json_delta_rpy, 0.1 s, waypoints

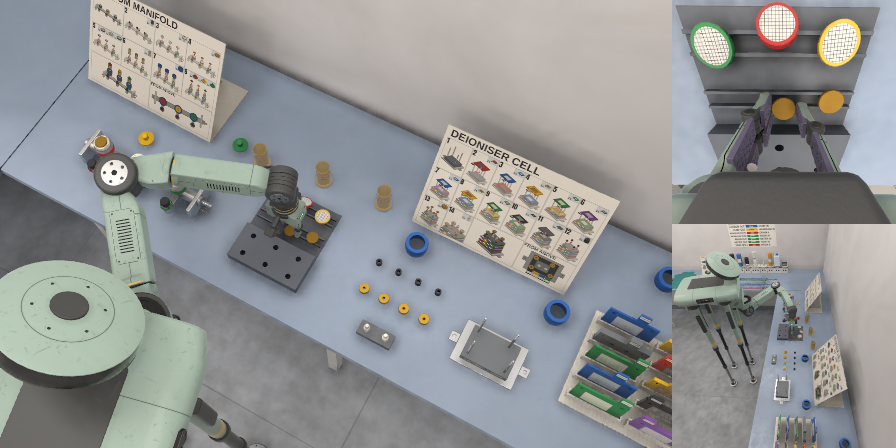R 616 -184 35, 0 0 -100, -25 -97 0, 30. Base. Camera -63 -516 1771, 38 12 -92, 25 -97 -2

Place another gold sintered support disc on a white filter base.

{"arm": {"position": {"x": 0.3, "y": 2.6, "z": 31.9}, "grip": 0.23}, "base": {"forward": 0.3, "left": 0.0, "turn_left": 0.0}}
